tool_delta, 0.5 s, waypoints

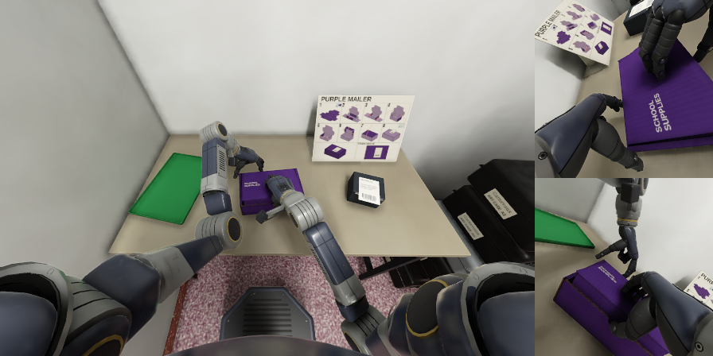R 16 559 356, -14 95 29, -31 -32 90, 58, tips 15 12 124, 21 84 125, 4 85 125, -12 82 122, -27 83 109. L -80 578 478, -10 99 -5, -90 -11 -41, 96, tips 15 11 123, 25 -104 125, 7 -104 125, -10 -40 66, -21 -39 59. Base. Head 0 52. Camera 1459, 0 79 61, 100 0 0

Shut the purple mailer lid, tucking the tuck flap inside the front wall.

R504479519502500500501t499500500i500499500m500498500r500502500l500503500 L502500500500500501500t500500500i500500500m500500500r500500500l500500500 B501500500 E500500
